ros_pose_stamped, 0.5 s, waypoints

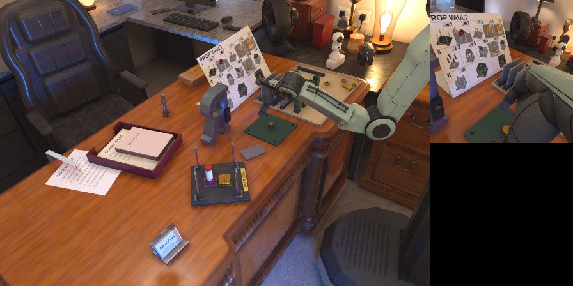R 611 6 180, 43 0 -90, 12 -99 6, 37, tips 20 17 149, 19 94 150, 8 52 90, -13 48 80. Base. Camera 272 1117 983, 35 -68 -65, -92 -40 -8
pose: {position: {x: 0.6108, y: 0.0064, z: 0.1804}, orientation: {x: 0.973, y: 0.063, z: 0.222, w: 0.016}}
gripper: {position: 0.0372}
thumb: {thumb_x: 0.0196, thumb_y: 0.0170, thumb_z: 0.1485}
index: {index_x: 0.0195, index_y: 0.0943, index_z: 0.1496}
middle: {middle_x: 0.0083, middle_y: 0.0522, middle_z: 0.0895}
ring: {ring_x: -0.0135, ring_y: 0.0482, ring_z: 0.0795}
base: {forward: 0.0000, left: 0.0000, turn_left: 0.000}

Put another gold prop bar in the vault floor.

pose: {position: {x: 0.5719, y: -0.1119, z: 0.1807}, orientation: {x: 0.967, y: -0.006, z: 0.252, w: 0.043}}
gripper: {position: 0.0342}
thumb: {thumb_x: 0.0195, thumb_y: 0.0199, thumb_z: 0.1485}
index: {index_x: 0.0195, index_y: 0.0919, index_z: 0.1496}
middle: {middle_x: 0.0083, middle_y: 0.0521, middle_z: 0.0887}
ring: {ring_x: -0.0134, ring_y: 0.0481, ring_z: 0.0799}
